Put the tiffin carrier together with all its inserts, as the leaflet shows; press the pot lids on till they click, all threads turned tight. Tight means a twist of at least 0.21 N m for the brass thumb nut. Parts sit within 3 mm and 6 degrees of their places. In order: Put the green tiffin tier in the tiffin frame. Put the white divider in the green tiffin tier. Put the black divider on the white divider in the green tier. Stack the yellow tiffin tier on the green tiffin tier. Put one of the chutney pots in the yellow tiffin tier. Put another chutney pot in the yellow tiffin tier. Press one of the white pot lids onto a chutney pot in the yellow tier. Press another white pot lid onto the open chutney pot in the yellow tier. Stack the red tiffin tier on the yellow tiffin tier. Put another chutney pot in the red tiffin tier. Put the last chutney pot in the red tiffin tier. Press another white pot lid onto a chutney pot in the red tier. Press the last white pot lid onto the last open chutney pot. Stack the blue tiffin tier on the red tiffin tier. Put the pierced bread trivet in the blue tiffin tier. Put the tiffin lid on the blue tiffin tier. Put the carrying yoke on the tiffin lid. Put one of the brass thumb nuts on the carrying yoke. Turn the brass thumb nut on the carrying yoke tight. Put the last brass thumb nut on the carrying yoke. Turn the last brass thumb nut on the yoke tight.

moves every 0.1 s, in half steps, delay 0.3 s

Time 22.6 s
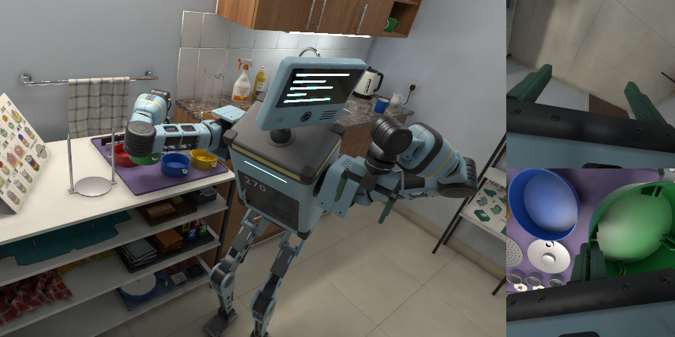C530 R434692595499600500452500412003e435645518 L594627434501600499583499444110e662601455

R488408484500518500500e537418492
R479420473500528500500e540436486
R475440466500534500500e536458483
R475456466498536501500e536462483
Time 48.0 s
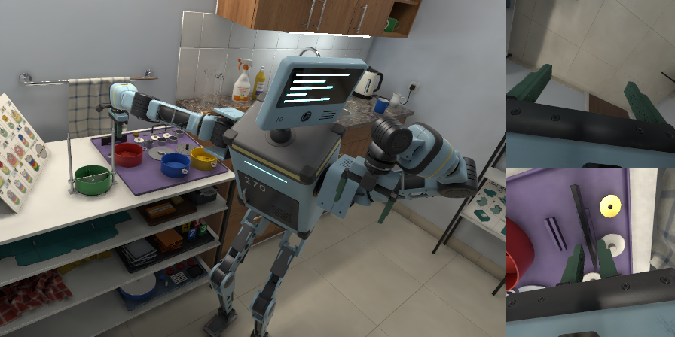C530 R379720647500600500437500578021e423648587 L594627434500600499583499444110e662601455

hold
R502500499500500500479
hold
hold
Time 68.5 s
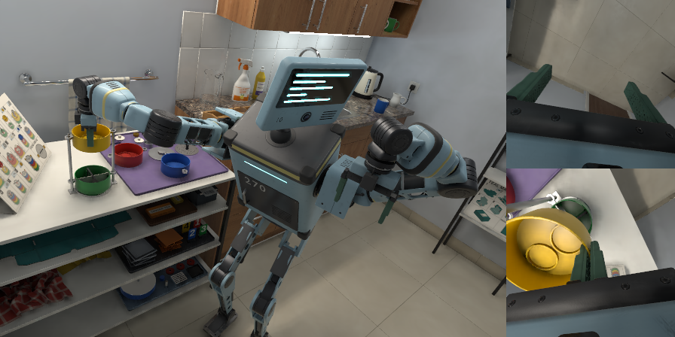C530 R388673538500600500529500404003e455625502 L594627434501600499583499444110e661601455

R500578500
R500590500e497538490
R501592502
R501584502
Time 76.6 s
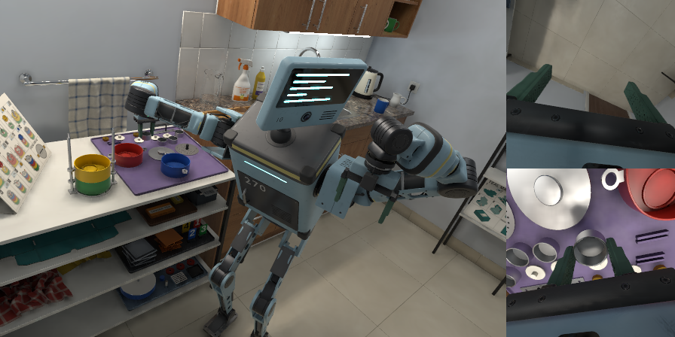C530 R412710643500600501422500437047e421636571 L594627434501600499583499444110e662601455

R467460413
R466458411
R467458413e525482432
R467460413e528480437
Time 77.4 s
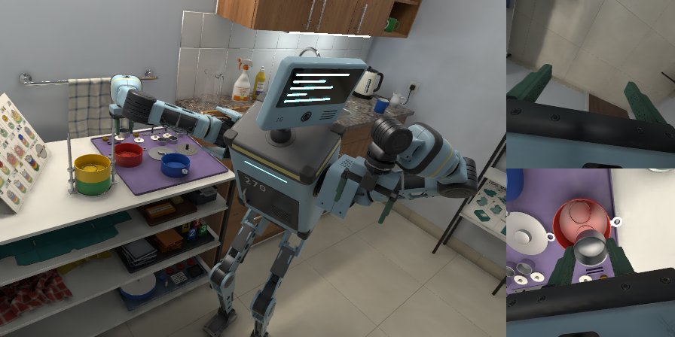C530 R395690602500600500422500437047e430626534 L594627434501600499583499444110e662601455

R468458410e531486458
R466460411
R465462409
R466472411
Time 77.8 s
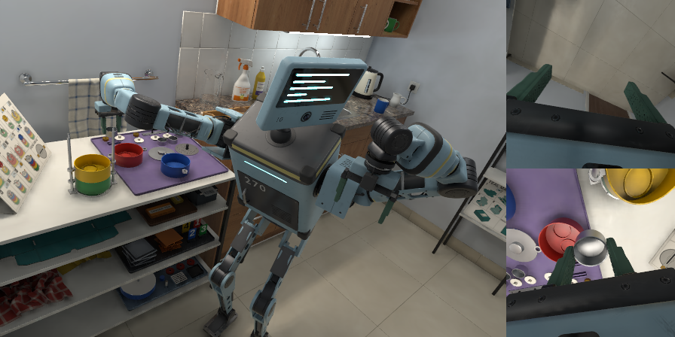C530 R389682585500600501422501437047e434625525 L594627434501600499583499444110e662601455

R469508421e514512476
R475546434e507522480
R486578460
R494594485
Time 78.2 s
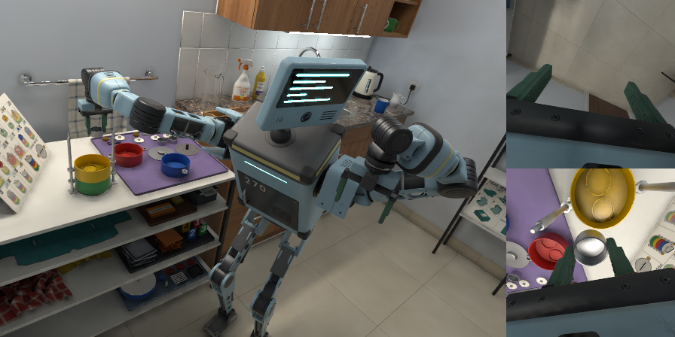C530 R381675566500600501422501437047e440624518 L594627434500600499583499444110e661601455

R499596498
R500588500
R500566500e495530499
R501546502
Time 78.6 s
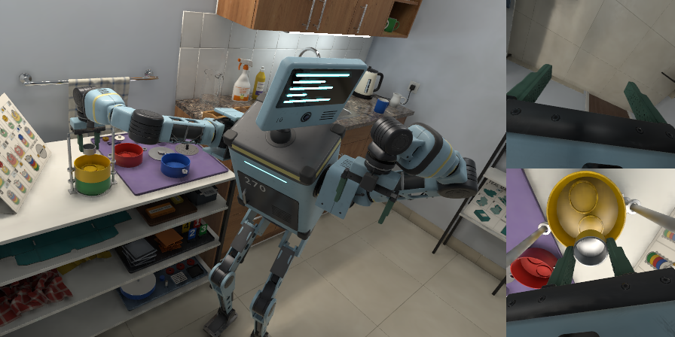C530 R378693559501600500422501437047e440632514 L594627434500600499583499444110e661601455

R501524502
hold
hold
R500500500
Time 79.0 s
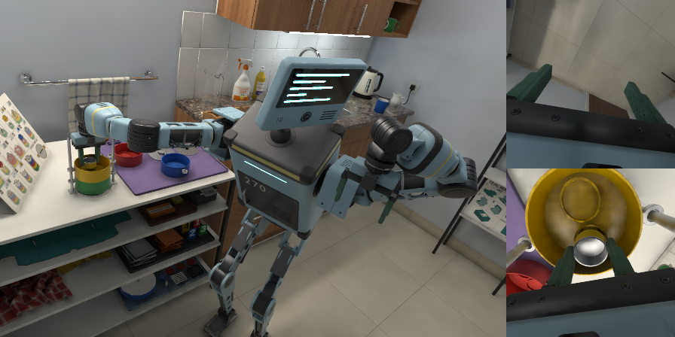C530 R378707559501600500422501437047e439640513 L594627434500600499583499444110e662601455

R498504501
R498508501
R500508500
R500508500
R500508500
R500508500
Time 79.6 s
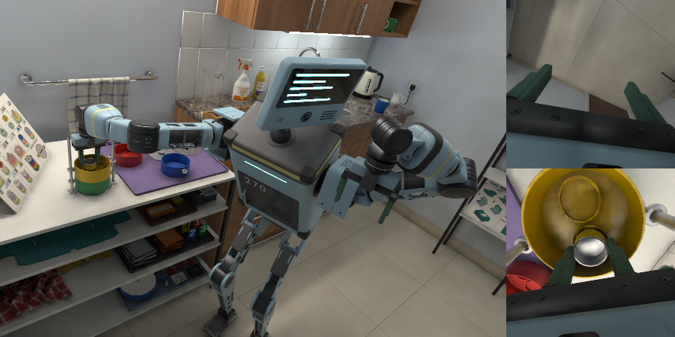C530 R378708559500600500422500437047e439641513 L594627434500600499583499444110e662601455

R500508500
R500508500
hold
hold
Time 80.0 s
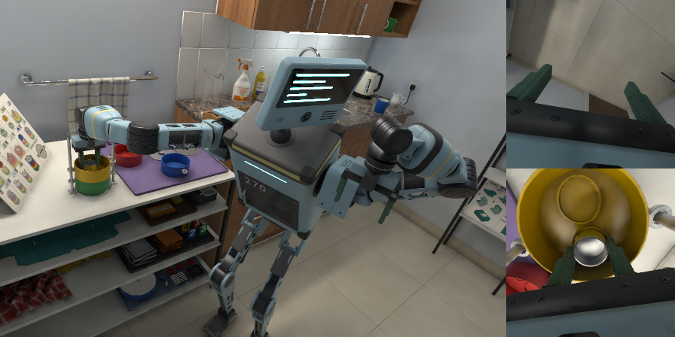C530 R378709559500600500422500437047e438642513 L594627434500600499583499444110e662601455

R500500500
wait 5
R499500498500500500510
R499500498500500500507
hold
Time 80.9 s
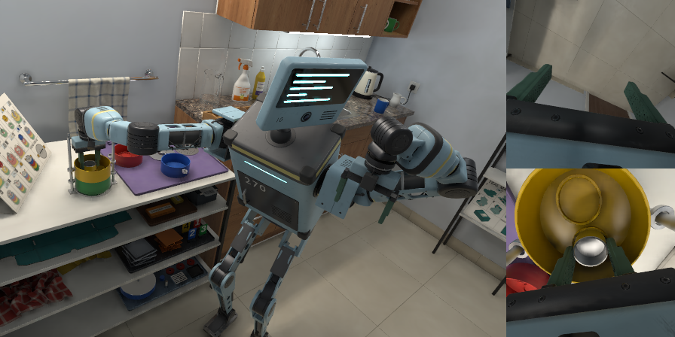C530 R378710559500600500422500437047e438643513 L594627434500600499583499444110e662601455

hold
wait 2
R500472500
R500442500
R501418502
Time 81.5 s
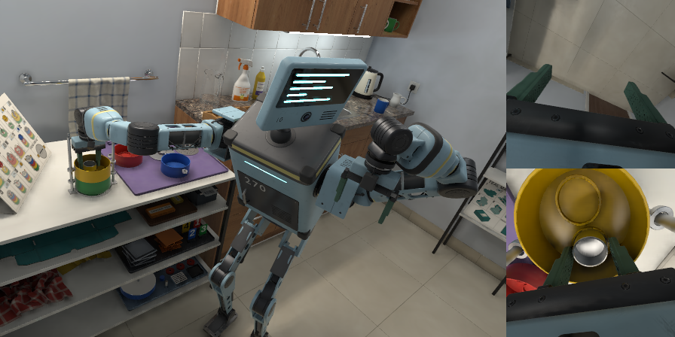C530 R378710559500600500422500437054e438643513 L594627434500600499583499444110e662601455

R501404502e508448505 Le500500500
R502398503e508442509
R504400511500498500500
R517418536500492500500
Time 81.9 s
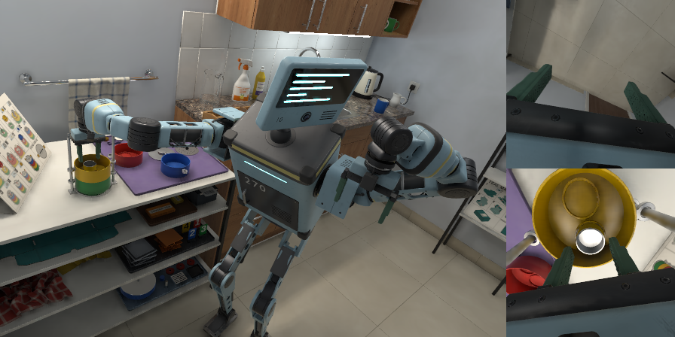C530 R378699559500600500422500437054e439638513 L594627434500600499583499444110e661601455

R529442562500486500500
R538478580500484500500e492472526
R541510589500482500500e485482530
R541526592500480500500e482490532
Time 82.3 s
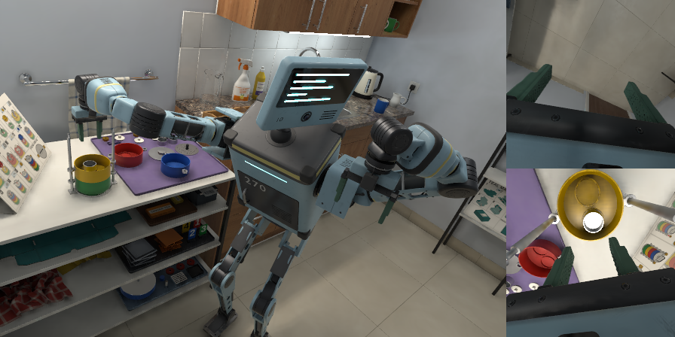C530 R380678562500600500424500435054e441626516 L594627434501600499583499444110e662601455

R541528589502480499500e477494537
R543530588502480499500e474496543
R542530591500480500500e475494548
R542532591500482500500e473496553
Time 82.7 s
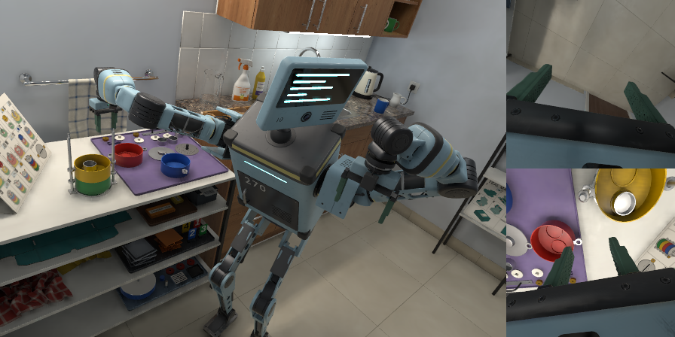C530 R390678583499600500435499424054e437621524 L594627434500600499583499444110e661601455

R542530591502482499500e474496557
R541530589502480499500
R541530589500480500500
R542530591500482500500
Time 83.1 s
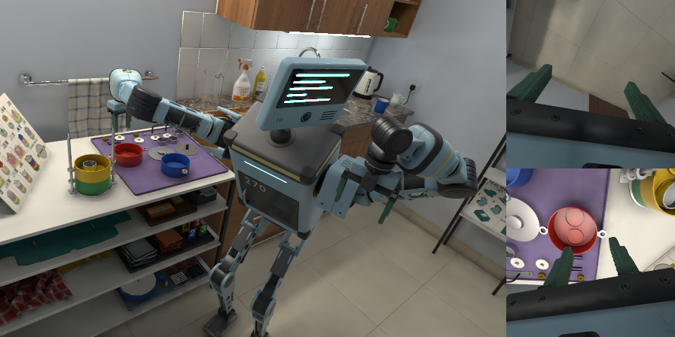C530 R398684601499600499445499416054e433620533 L594627434500600499583499444110e662601455

R542530591502482499500
R541530589502480499500e484504579
R541530589500480500500e489504583
R541530589500480500500e490514585
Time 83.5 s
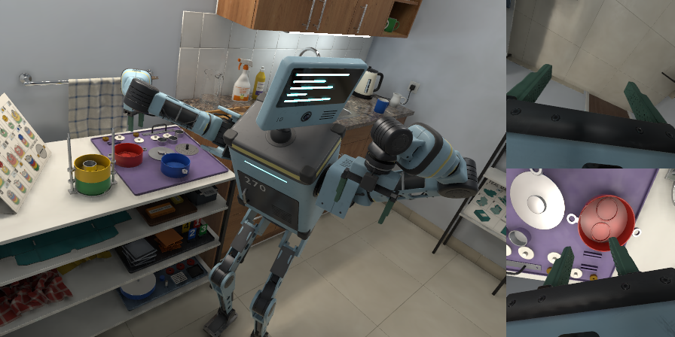C530 R409692623500600499460499408054e426621552 L594627434500600499583499444110e662601455

R541530589501482502500e487538580
R542530591501482502500e490546581
R541530589502482499504e498536580
R537534578500482500500
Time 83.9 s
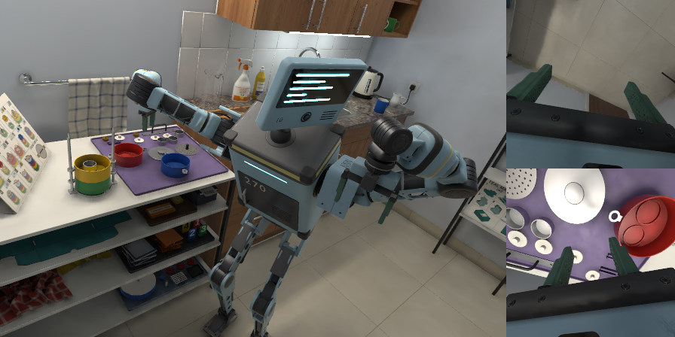C530 R417697640500600499473499404054e425622566 L594627434500600499583499444110e662601455

R531536565501486502500e505536564
R518538538501492502500e501538537
R504536511
R498524501502500499500
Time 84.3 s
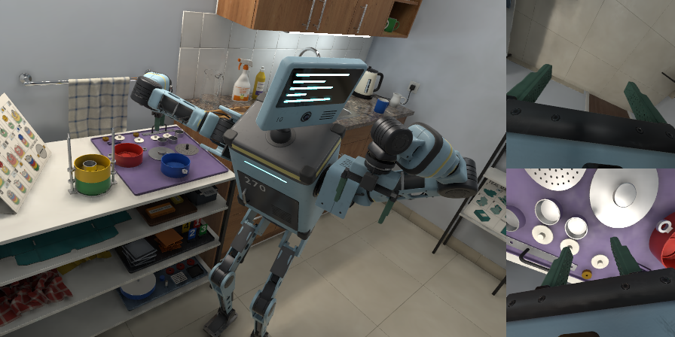C530 R426704659500600499486499401058e424631584 L594627434500600499583499444110e662601455

hold
hold
hold
R500524500
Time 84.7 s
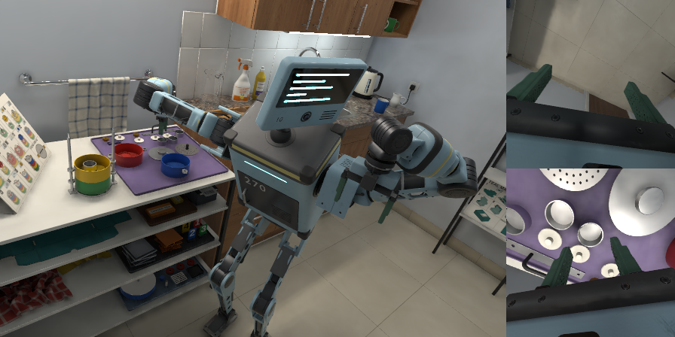C530 R429711663499600500490500401058e425636590 L594627434500600499583499444110e662601455

R502548499
R502554499
R500548500
R500538500
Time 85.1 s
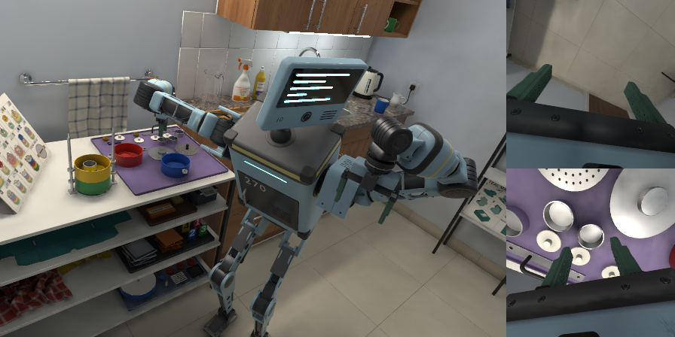C530 R429717663500600500489500401058e425637591 L594627434500600499583499444110e662601455

R500528500
R500514500
R500504500
hold
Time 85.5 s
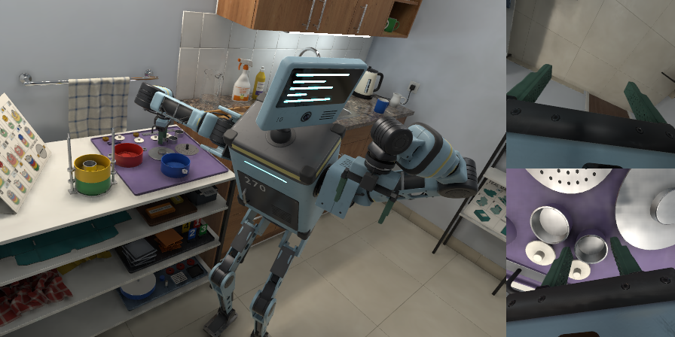C530 R429725663500600500490500401058e425639593 L594627434500600499583499444110e662601455

R500500500500500500460
R500500500500500500460
R500500500500500500460
R500500500500500500490
R500500500500500500490
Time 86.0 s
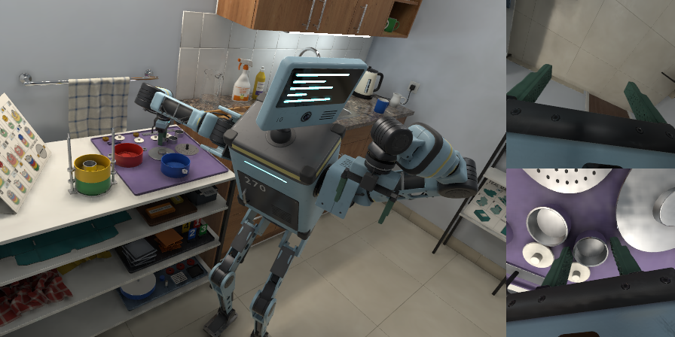C530 R429726663500600500490500401051e425640593 L594627434500600499583499444110e662601455

R500500500500500500490
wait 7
R498470497
R497438490500502500500
R489420469500506500500
R483416447500512500500
R476422428500516500500
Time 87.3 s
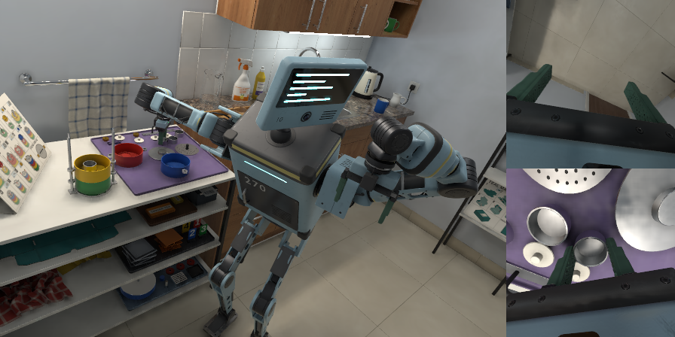C530 R429724663500600500489500401047e425639592 L594627434501600499583499444110e662601455

R473434416499516498500e498460410
R470442411499516498500
R470442411499518498500
R470440411500518500500
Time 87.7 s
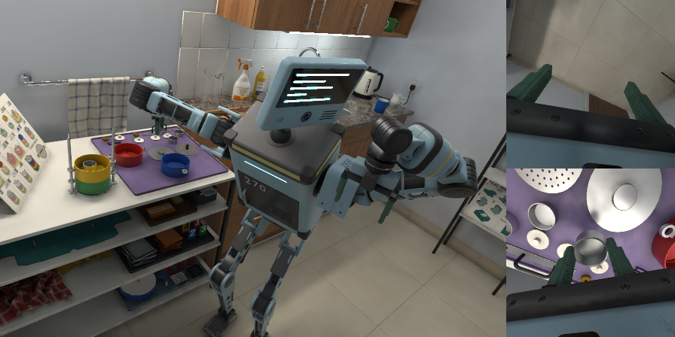C530 R425706653499600501482500402047e423632578 L594627434501600499583499444110e662601455

R470440411498518501500
R470442411497518499500
R470442411497518499500
R469442412500518500500e530484424
